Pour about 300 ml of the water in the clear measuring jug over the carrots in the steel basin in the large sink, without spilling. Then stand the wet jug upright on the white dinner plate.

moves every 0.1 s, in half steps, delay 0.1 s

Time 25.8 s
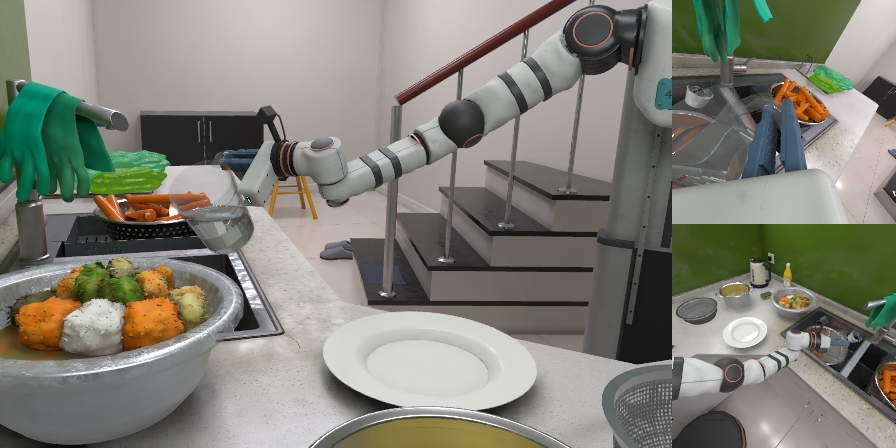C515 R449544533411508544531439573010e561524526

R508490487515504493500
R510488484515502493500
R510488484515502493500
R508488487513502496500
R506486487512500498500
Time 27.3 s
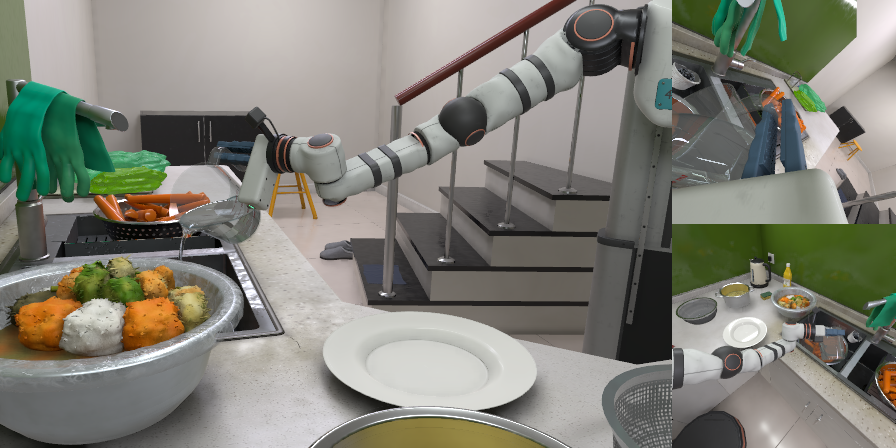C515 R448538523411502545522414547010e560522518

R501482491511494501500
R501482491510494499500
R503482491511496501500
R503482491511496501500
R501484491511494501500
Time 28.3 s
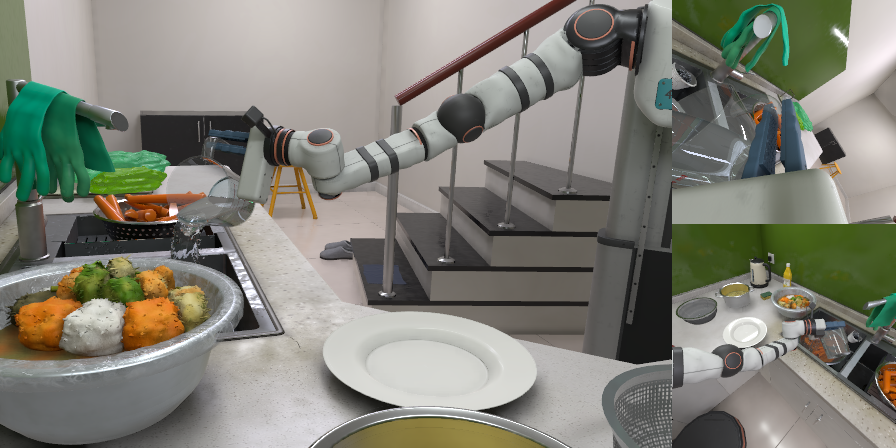C515 R446533518407495537517406531010e559521518

hold
hold
hold
hold
hold
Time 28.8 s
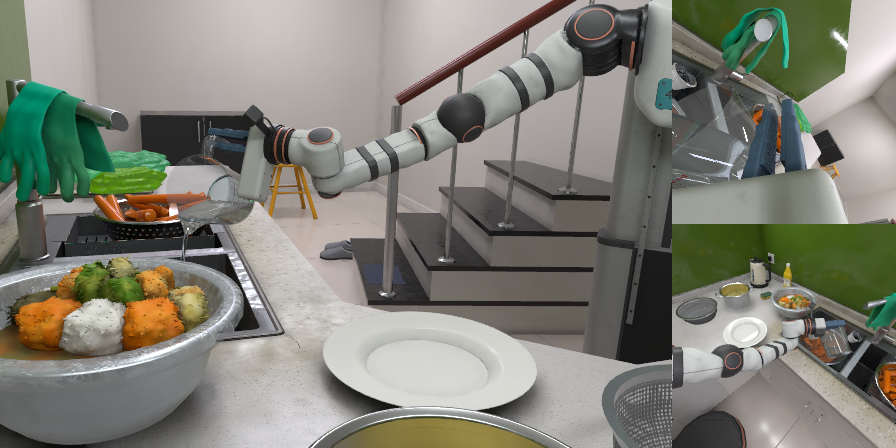C515 R446532517407495536517406530010e559521518

hold
hold
R505496503498500501500
R506496504494500502500
R504498505486500503500
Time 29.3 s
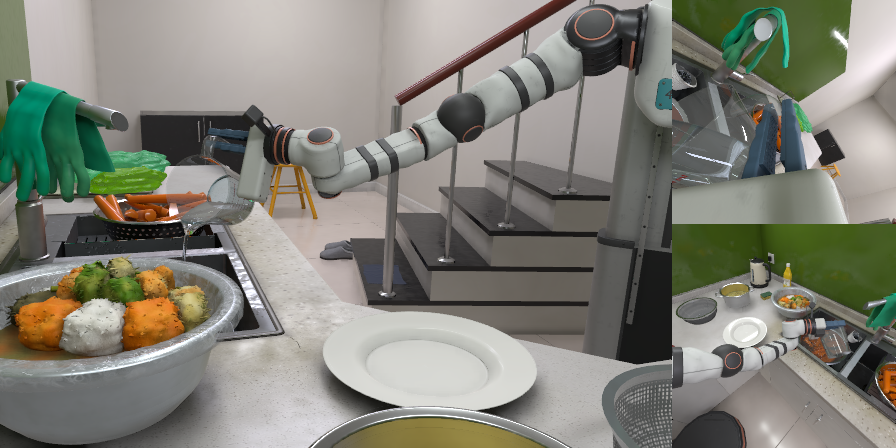C515 R446532518407495536517406531010e559521518

R504502505478500503500
R506510500470498504500
R510518491463494504500
R511522477461490502500
R515522463463488504500
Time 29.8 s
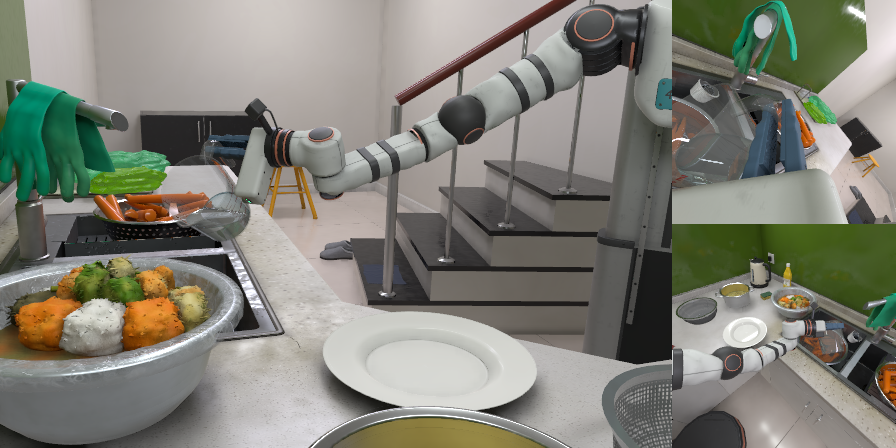C515 R446536517406503534518419556010e559522519

R518520448466484505500
R521514436470480506500
R525508430474480504500
R529504427476478504500
R530502427478476503500
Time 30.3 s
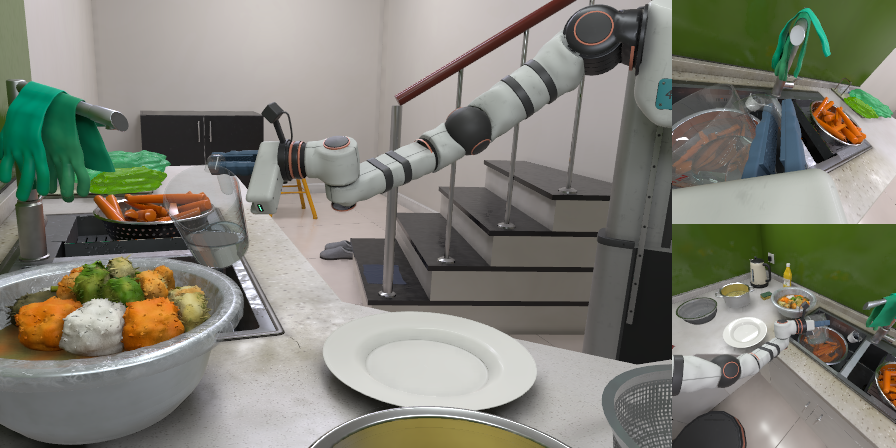C515 R450542500401507516508440580010e563527521

R533502428479476501500
R539504428481478500500
R544504429481478500500
R547504432481476500500
R549504433483476499500
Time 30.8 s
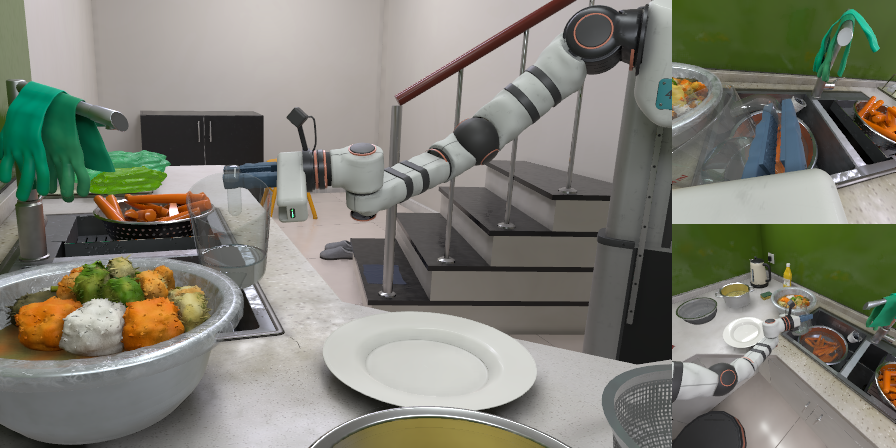C515 R459544480401508492489457589010e567532523

R555504436484478497500
R558504439484478497500
R560506440484478497500
R563506443484478497500
R569506448484480495500
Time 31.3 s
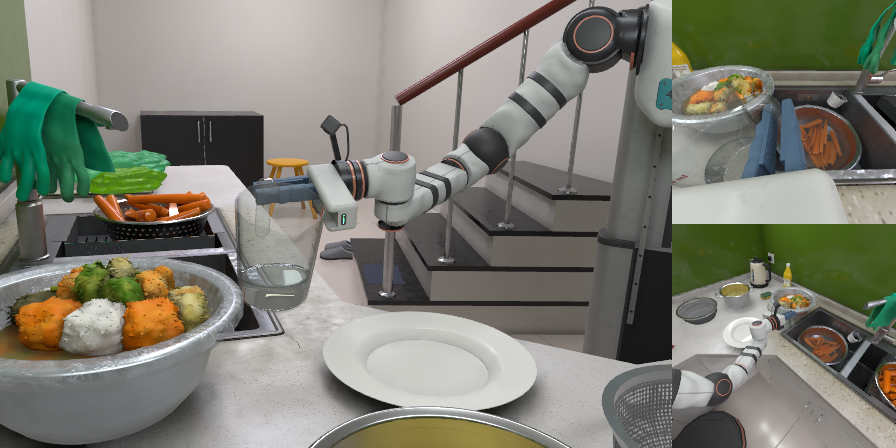C515 R474546463405509470469471590010e572536526

R570506451485480494500
R573508455485480494500
R577510458485482492500
R578512463485484492500
R580514467485484492500
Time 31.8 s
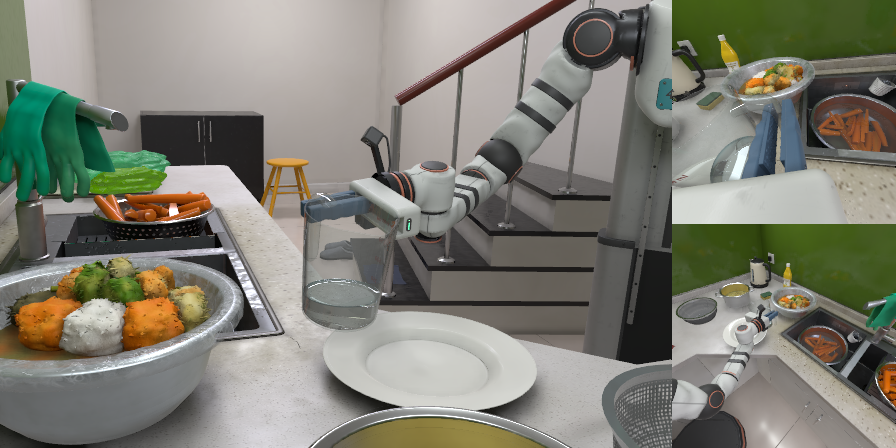C515 R494550450413510452451486586010e580542529

R581520471485486492500
R577526479487490492500
R566528484489494493500
R553524489490498495500
R536518494492500496500
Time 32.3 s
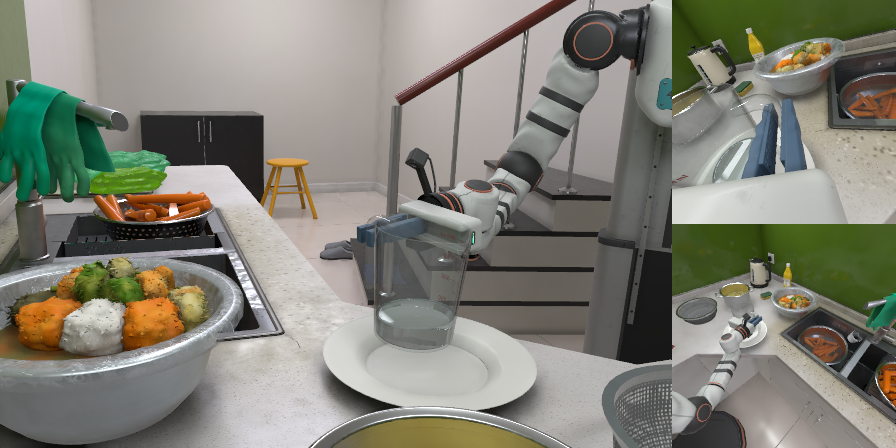C515 R513557444418510443443499582010e590547532

R520512498
R508506499497500499500
hold
hold
R502496499497500499500
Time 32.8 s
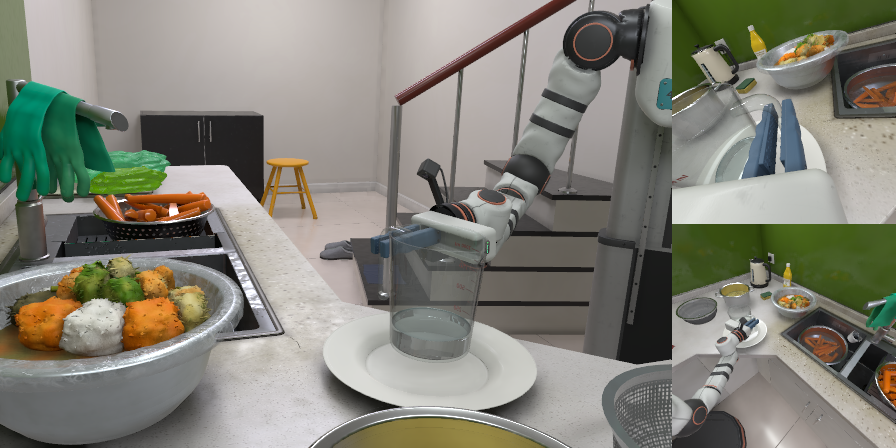C515 R516560443418509443443501582010e594548532

hold
R505502503497502499500
R506508504497506499500
R508518506497510499500
R510526505497510499500
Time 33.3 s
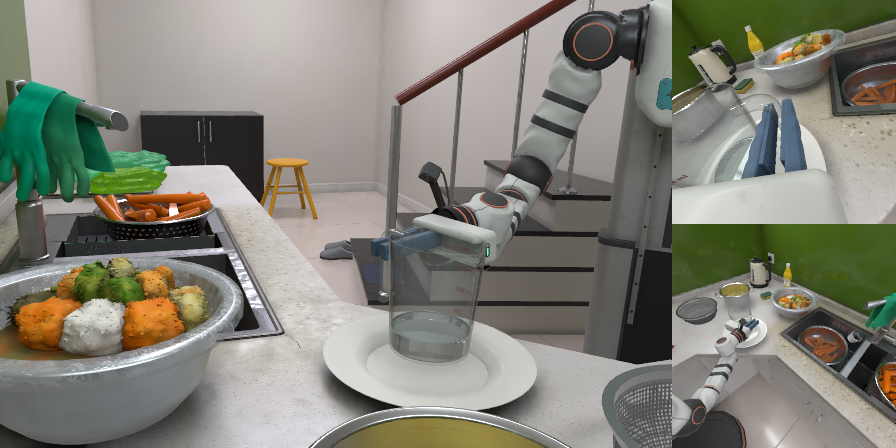C515 R517561444416509446446502584010e594548531

R511524507499510498500
R510518505499510498500
R508510504497508499500
R507504502
hold
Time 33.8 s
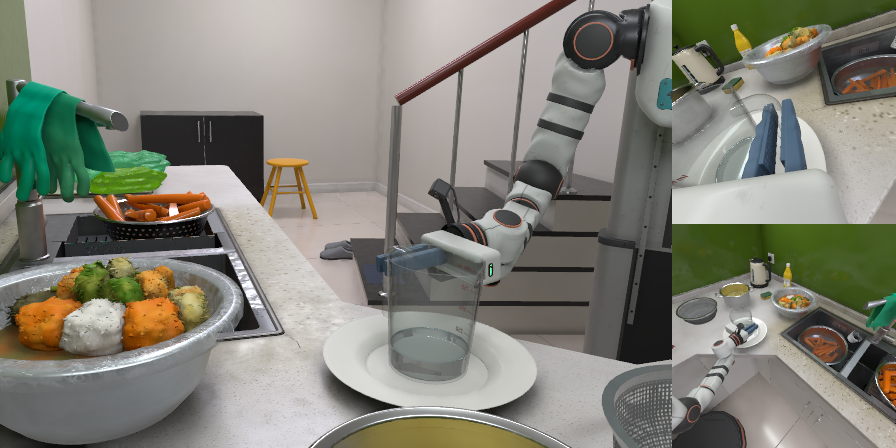C515 R519567445412510453453502588010e598550527

hold
hold
hold
hold
R503496501
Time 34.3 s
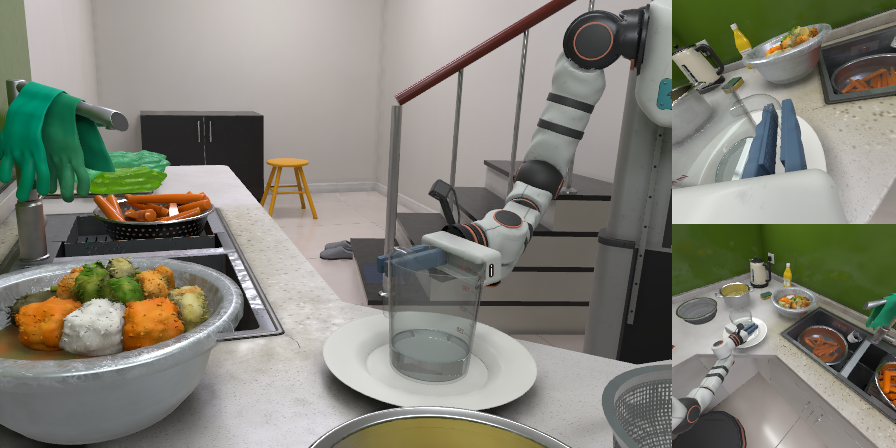C515 R519567445412510453453502588010e599550527

hold
hold
R503498501
hold
R504498501500502500512
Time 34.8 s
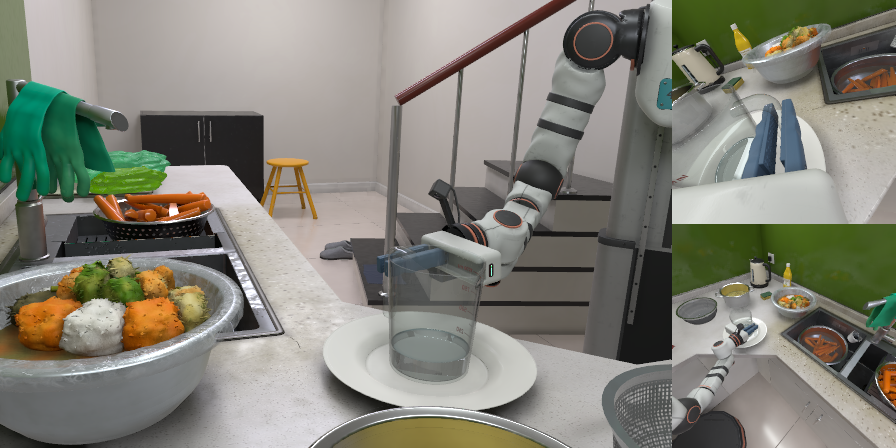C515 R519567445412510453453502588010e599550528

hold
hold
hold
hold
R500500500
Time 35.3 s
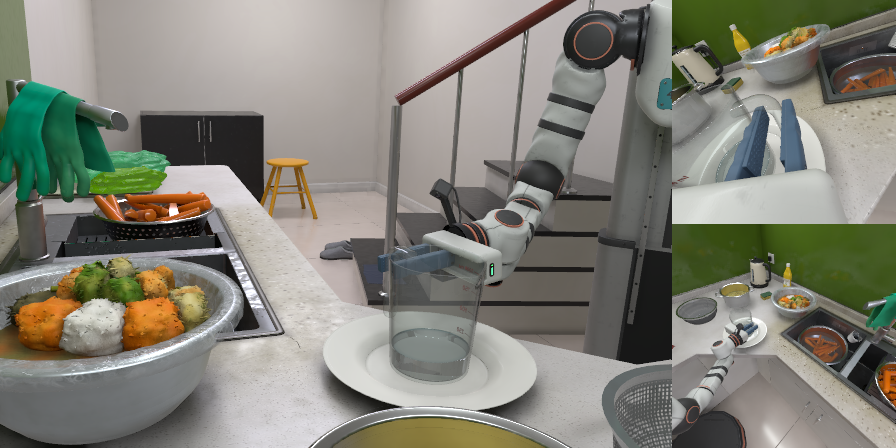C515 R519567445412510454454502589022e599550527

R503498503
R514496510
R527496518
R545496527500498500500
R557492532501498502540
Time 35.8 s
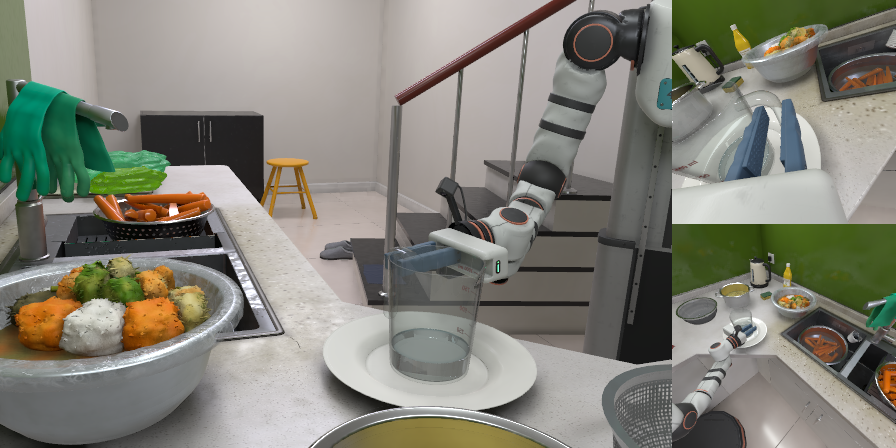C515 R523566448412510454454502589022e601550530

R563486532501498502540
R563480530501496502540
R555470526499496503540
R545464523497498503540
R531468517497500503534
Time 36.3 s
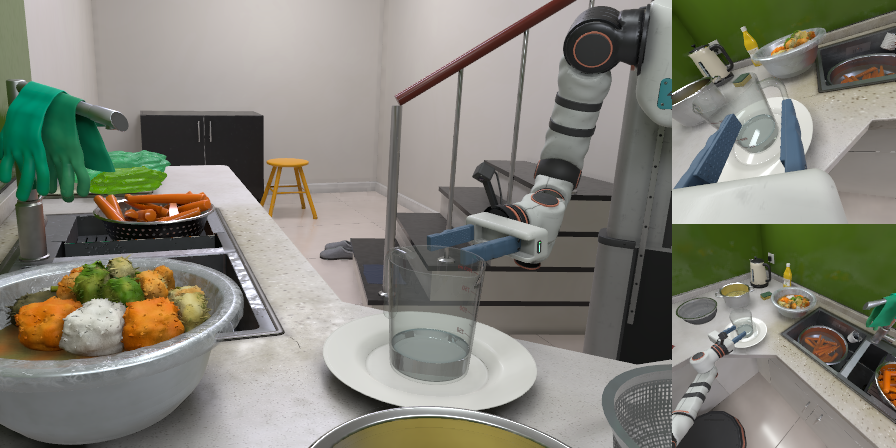C515 R539561457413509451451502587062e613549542

R518478511497500503500
R509488503
hold
hold
hold
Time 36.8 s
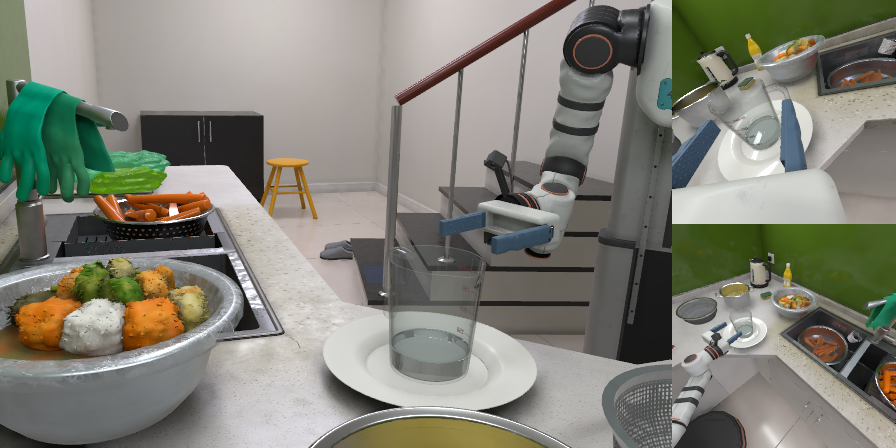C515 R542557459413507450450503587096e617548546

hold
hold
R499502498
hold
R501500497
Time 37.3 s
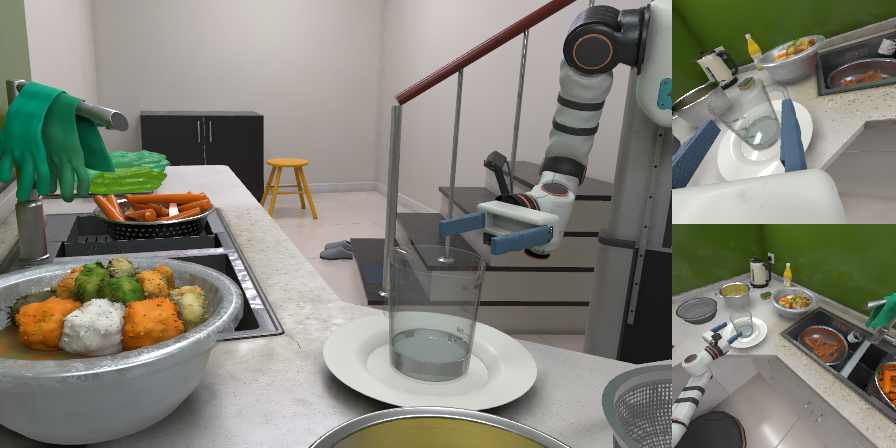C515 R542557459413507450451502587096e616548546

hold
hold
hold
hold
hold
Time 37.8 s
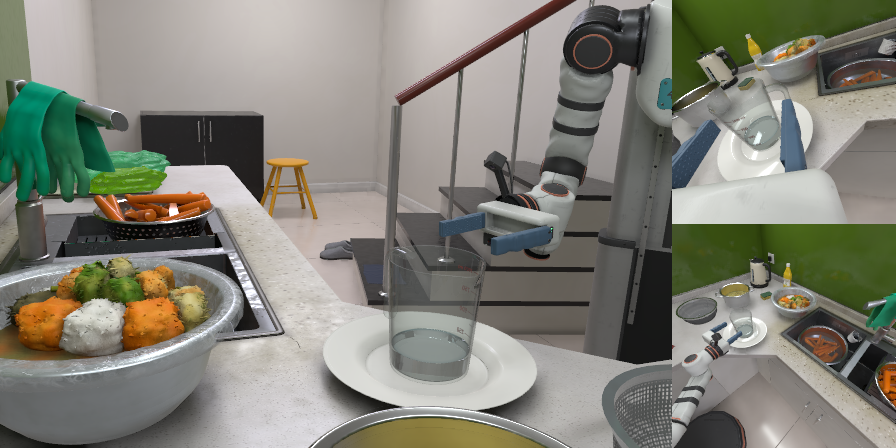C515 R542557459413507450451503587096e616548546

hold
hold
hold
hold
hold
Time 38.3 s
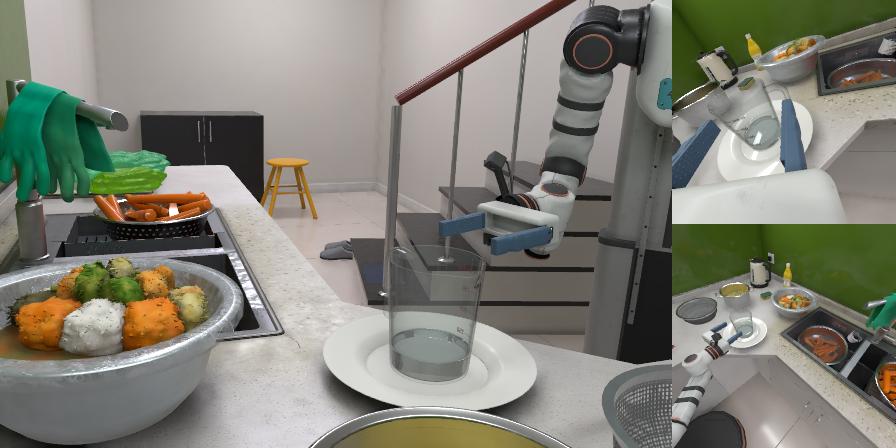C515 R542557459413507450451503587096e616548546

hold
hold
hold
hold
hold
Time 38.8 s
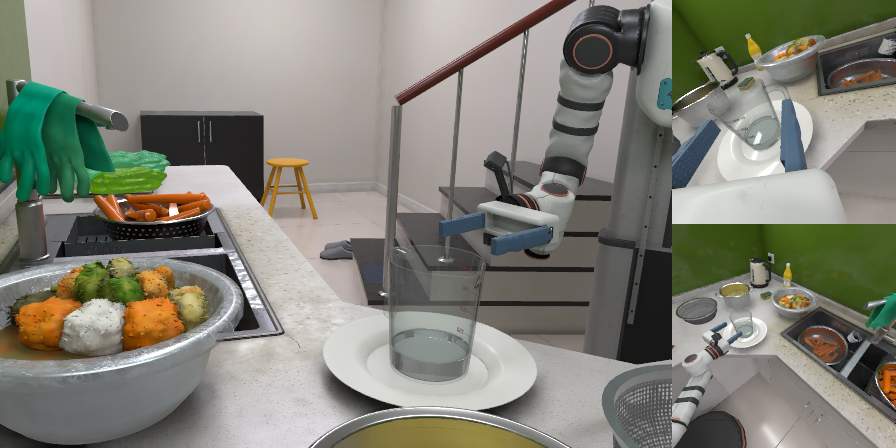C515 R542557459413507450451503587096e616548546

done
